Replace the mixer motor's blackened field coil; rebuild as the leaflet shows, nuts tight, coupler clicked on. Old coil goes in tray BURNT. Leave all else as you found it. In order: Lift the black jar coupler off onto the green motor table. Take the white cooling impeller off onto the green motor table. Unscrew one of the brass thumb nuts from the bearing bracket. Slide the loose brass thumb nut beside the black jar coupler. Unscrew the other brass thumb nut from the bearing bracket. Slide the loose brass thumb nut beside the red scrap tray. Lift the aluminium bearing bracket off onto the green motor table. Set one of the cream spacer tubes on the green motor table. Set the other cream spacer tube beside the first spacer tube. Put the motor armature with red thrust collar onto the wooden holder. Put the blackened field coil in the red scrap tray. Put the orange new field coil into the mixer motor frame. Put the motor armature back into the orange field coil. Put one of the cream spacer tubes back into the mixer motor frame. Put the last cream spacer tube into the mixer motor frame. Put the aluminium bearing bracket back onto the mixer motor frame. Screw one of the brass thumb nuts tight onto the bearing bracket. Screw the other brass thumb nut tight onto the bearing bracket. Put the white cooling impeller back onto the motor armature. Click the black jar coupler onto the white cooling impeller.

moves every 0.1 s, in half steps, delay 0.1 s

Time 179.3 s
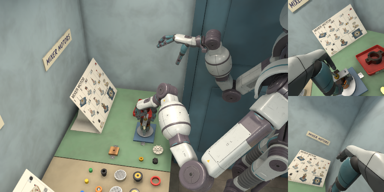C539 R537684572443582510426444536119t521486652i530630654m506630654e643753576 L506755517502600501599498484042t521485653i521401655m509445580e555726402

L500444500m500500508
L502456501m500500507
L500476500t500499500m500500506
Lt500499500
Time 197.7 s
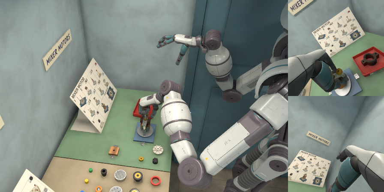C539 R537684571443582510425443535119t521486652i530630654m506630654e643752575 L510756525500600500599500485017t521467653i522413656m509446592e556731412

L463502527i501506499
L459498477e489482480
L478498446
L505500462i500499500
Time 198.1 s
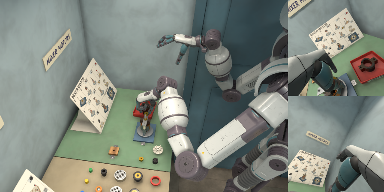C539 R537684572443582510426444536119t521486652i530630654m506630654e643752576 L505757529500600500599500484018t526470654i523418655m509446592e554729412

L518498497
L518498518t498495499
Lt500499500
hold
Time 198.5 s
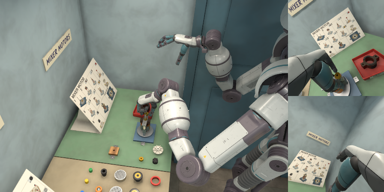C539 R537684571443582510425444536119t521486652i530630654m506630654e643752576 L507756526500600500599500485014t521466653i523417655m509446592e555730411

hold
hold
L500500500
L506502493
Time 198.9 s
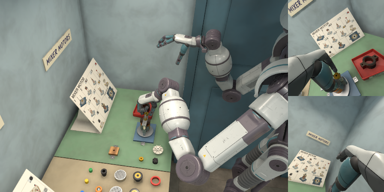C539 R537684571443582510425444535119t521486652i530630654m506630654e643752576 L507756526500600500599500485015t521466653i523417655m509446592e555730412

L515502477
L520504487
L518502524i500501500
L500502550
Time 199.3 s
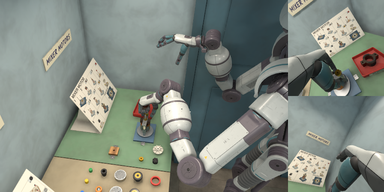C539 R537684571443582510425444535119t521486652i530630654m506630654e643752576 L510757524500600500599500485016t521466653i522414656m509446592e556731411

L473502544i501506499e484498541
L459500505i501506499
L467498457i500501500
L498502441
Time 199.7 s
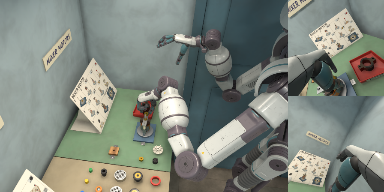C539 R537684572443581510426444536119t521486652i530630654m506630654e644752576 L505757530500600500599500484016t523468654i523418655m509446592e554730413

L529502452
L538500497t496494499
L531502543t499498499
L501500561e486510556
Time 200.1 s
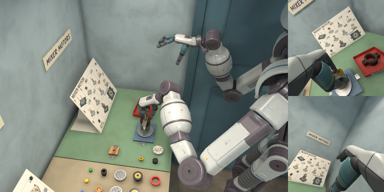C539 R537684571443581510425443535119t521486652i530630654m506630654e643752575 L510757523500600501599500485015t521466654i522416655m509446592e556731410

L474502547t501501500i501505499
L460500503
L469498456
L497498441
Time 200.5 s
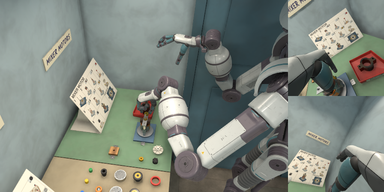C539 R537684572443582510426444536119t521486652i530630654m506630654e643752576 L505757530500600500599500485016t524468654i523418655m509446592e554730413

L526500453t495496499
L540500497t496494499
L533504543t499498500e497514539
L503502559
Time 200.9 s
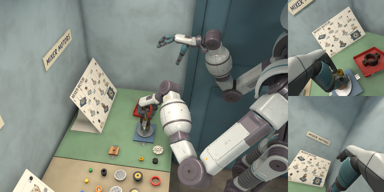C539 R537684571443582510425443535119t521486652i530630654m506630654e643752575 L510757523500600500599500485015t521466653i522415655m509446592e556731410

L472502546
L460500503i501505499
L467498455t500501500i500501500
L497500441
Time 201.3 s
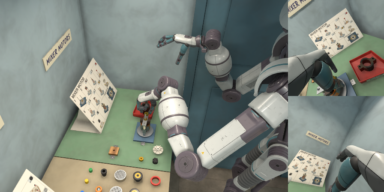C539 R537684572443582510426444536119t521486652i530630654m506630654e643752576 L505757530500600500599500485015t524468654i523418655m509446592e554730413

L526502453t495497499i500499500
L540500497t497494499e507504492
L533502543t500498500e497512539
L502500559e488510557
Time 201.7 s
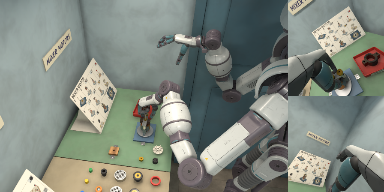C539 R537684571443582510425444535119t521486652i530630654m506630654e643752575 L510757523500600500599500485015t521466653i523415655m509446592e556731410

L472502546i500505499e487502546
L460500503i500505500e490492505
L469498456i500501500e499484460
L497500441e509486442
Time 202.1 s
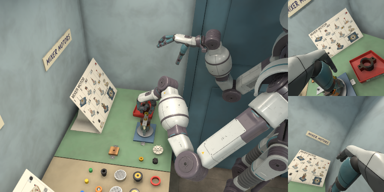C539 R537684572443582510426444536119t521486652i530630654m506630654e643752576 L505757530500600500599500485016t524468654i523418655m509446592e554730413

L526502453t494497499
L540500497t496495498
L533502543t499499499
L502500559
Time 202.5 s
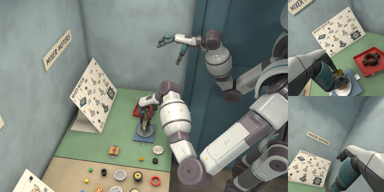C539 R537684571443582510425443535119t521486652i530630654m506630654e643752575 L510757523500600500599500485015t521466653i522415655m509446592e556731410

L472502546i501505499
L460500503i501505499
L469498456i500501500e497480460
L498500441
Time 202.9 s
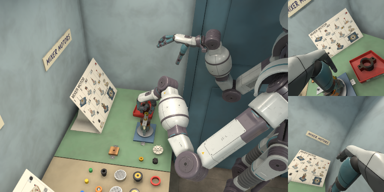C539 R537684572443582510426444536119t521486652i530630654m506630654e643752576 L505757530500600500599500485016t523468653i523418655m509446592e554730413

L526502453
L540502497t497494499
L531502543t500498500
L502500559
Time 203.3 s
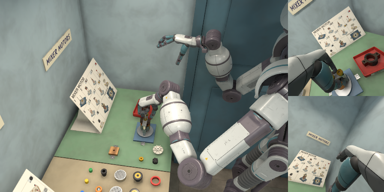C539 R537684571443582510425443535119t521486652i530630654m506630654e643752575 L510757523500600500599500485015t521466653i522415655m509446592e556731410

L473502544t501501500
L460500501i500505499e486486504
L469498457i500501500
L498500443
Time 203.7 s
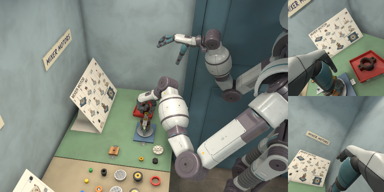C539 R537684572443582510426444536119t521486652i530630654m506630654e643752576 L505757530500600500599500485016t524468653i523418655m509446592e554730413

L528502454t495496500
L540500497t496494500
L531502543t499498500
L502500559
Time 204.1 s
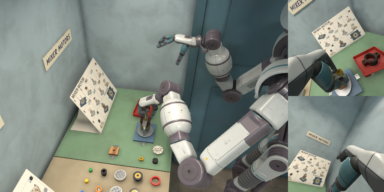C539 R537684571443581510425443535119t521486652i530630654m506630654e643752575 L510757524500600500599500485015t521466653i522415655m509446592e556731410

L473502544e483498543
L460500503i501505499e486486504
L467498457t500501500i500501500e497480460
L498502441
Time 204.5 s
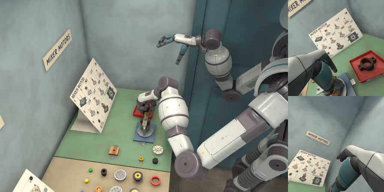C539 R537684572443581510426444536119t521486652i530630654m506630654e643752576 L505757530500600500599500485016t523468654i523418655m509446592e554730413

L526502453t495497499
L540500497t496494499
L531502543t499498500
L503502559
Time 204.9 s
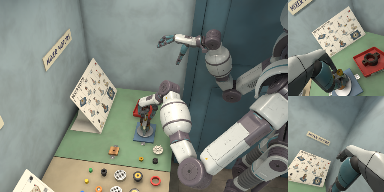C539 R537684571443581510425443535119t521486652i530630654m506630654e643752575 L510757524500600501599500485015t521466653i522415656m509446592e556731410

L474504547t501500500i501505499
L460500503i501505499
L467496457i500501499e495480459
L497500441e505482441
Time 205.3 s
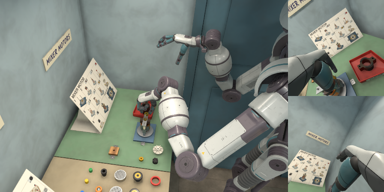C539 R537684572443582510426444536119t521486652i530630654m506630654e643752576 L505757530500600500599500485016t524468654i523418655m509446592e554730413

L526502453t494497499i500499500e512492451
L539500495t493494499
L531500543t498499500
L504502557t500500501
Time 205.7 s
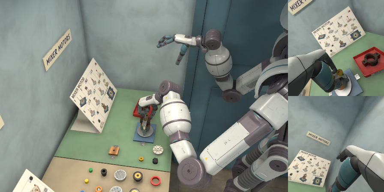C539 R537684571443581510426443535119t521486652i530630654m506630654e643752575 L510757524500600501599500485015t521466653i523415655m509446592e556731410

L474504545t501501500i501505499
L460500503t501500500i500505500
L467498457i500501500
L492498450502492501500
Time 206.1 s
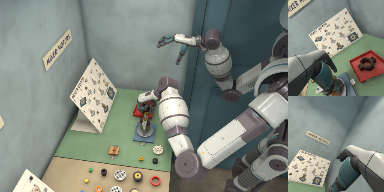C539 R537684572443582510426444536119t521486652i530630654m506630654e643752576 L505757530500600500599500485016t524469654i523418655m509446592e554730413

L513498479500478500500t495496499e505508504
L518498509500468500500t494493498e502520544
L515500519498464499500t498497499e503522555
L505500510498470499500t500499500
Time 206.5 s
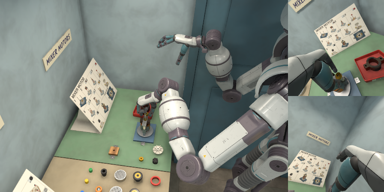C539 R537684571443582510425444535119t521486652i530630654m506630654e643753575 L507757526500600501600500501014t521466653i523418655m509446592e556733417

Lt501501500
hold
L501502496
hold
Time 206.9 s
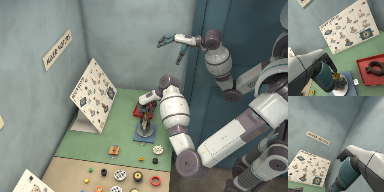C539 R537684571443582510425444535119t521486652i530630654m506630654e643752576 L508757527501600500599499510014t521466653i523418655m509446592e556734420

hold
hold
L499500502
hold
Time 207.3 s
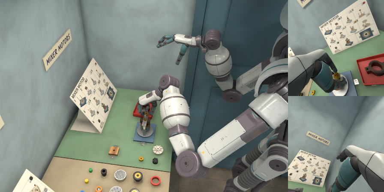C539 R537684572443582510425444536119t521486652i530630654m506630654e643752576 L508757527500600500599500510014t521467653i523418655m509446592e556734420

L500502500
L500502500
hold
L500500500500496500500t500499500i500501500
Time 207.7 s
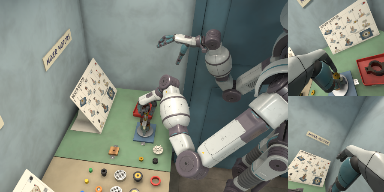C539 R537684572443582510425444536119t521486652i530630654m506630654e643752576 L507757527501600500599500510014t521467653i523418655m509446592e556734420

L500500500500486500500t500496500i500504500
L500502500500476500500
L500502500500480500500t500496500i500505500
Lt500502500i500505500
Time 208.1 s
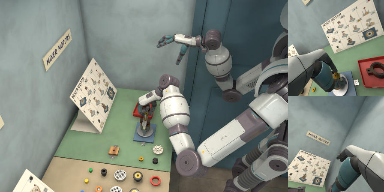C539 R537684571443582510425444536119t521486652i530630654m506630654e643752576 L507757527501600500598499521010t521464653i523421655m509446592e557736424

L500500500t501498499i501503499
Lt502488497i502511496m500500497
Lt502480494i503519493m500501496
Lt502479494i503521493
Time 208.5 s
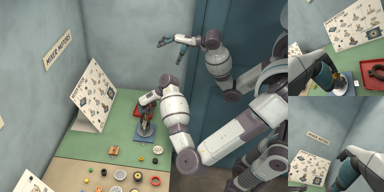C539 R537684571443582510425444535119t521486652i530630654m506630654e643752576 L507757527500600500597500523007t522462652i524423654m509446591e557736425

Lt502479494m500500496
Lm500500496
L500500500500504500500m500500496
L500500500500522500500m500500496
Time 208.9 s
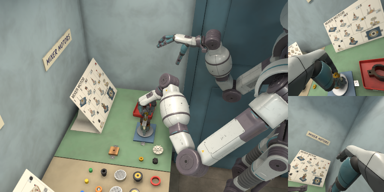C539 R537684572443582510425444536119t521486652i530630654m506630654e643752576 L507757527500600500597500523006t522461652i524424654m509446586e557736424

L499500502500542500500
L500500500500552500500i504521492m500500496e489470436
L500500500502554501500
L499498502502556501500
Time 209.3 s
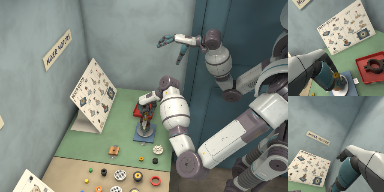C539 R537684571443582510425444535119t521486652i530630654m506630654e643752576 L507757527500600499600500495006t523461653i524423654m509446581e555731414

L499498502502556499500t499480493m500498498
L499498502502556499500
L499498502502552499500
L499498502502534501500e493472467
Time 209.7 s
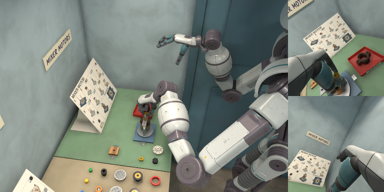C539 R537684571443582510425444535119t521486652i530630654m506630654e643752576 L507757527500600499591500458007t524462653i524423654m509445579e554725403

hold
hold
hold
Lt499485496i501513496
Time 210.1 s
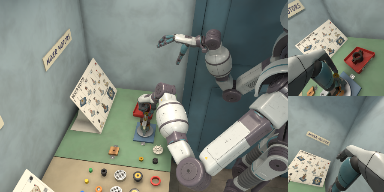C539 R537684572443582510426444536119t521486652i530630654m506630654e643752576 L508757527500600500586500448006t523461652i525427653m509444579e553723401

L495498496t500495499i500505499
Lt501500500i500499500
Lt501500500
Lt500500499
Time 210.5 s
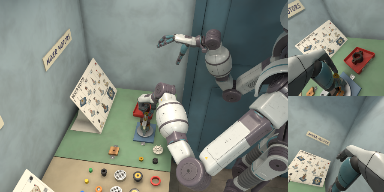C539 R537684572443582510426444536119t521486652i530630654m506630654e643752576 L508757527500600500586500448009t523464653i525424654m509444579e553723401

L497496495i500500499
L499478496t500502500i500498500
L498458493t499506500i499493500m500501504
L496444478500494500500t499506500i498491500m500500507
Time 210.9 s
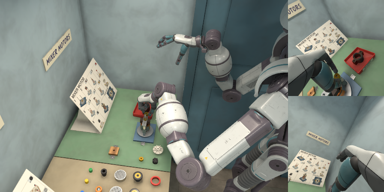C539 R537684572443582510425444535119t521486652i530630654m506630654e643752576 L507753527500600500586500449013t523466653i524421654m509445580e552721401

L496448455501488498500t499504500i498493501m500500507
L492472429500486500500m499500508
L489500409498486499500m499500507
L489526401498484499500t499500500m500501505e530466413
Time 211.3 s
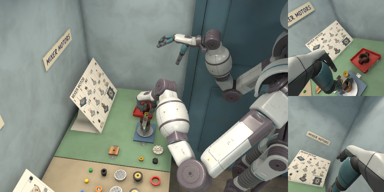C539 R537684572443582510425444536119t521486652i530630654m506630654e644752576 L506747514500600500590500456021t522470653i523414655m508445590e554716391

L489536403500484500500m500500502
L490546407500484500500m500500502
L490552412500486500500m500500501
L489556416500484500500
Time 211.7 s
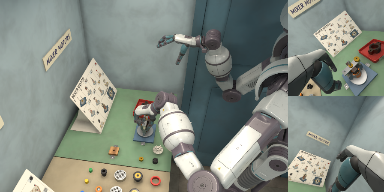C539 R537684572443582510425444536119t521486652i530630654m506630654e644752576 L504756495500600500594500466020t521470653i523414655m509446593e561709374

L489558416500484500500
L491562418498484499500
L490564420498486499500e526466453
L492568429500486500500e524472461
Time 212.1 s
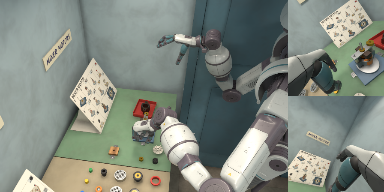C539 R537684571443582510425444536119t521486652i530630654m506630654e643752576 L502768478501600500597499477020t521470653i523414655m509446593e568703363

L493566440500488500500
L495556459500490500500
L497542476499492502500
L498522491
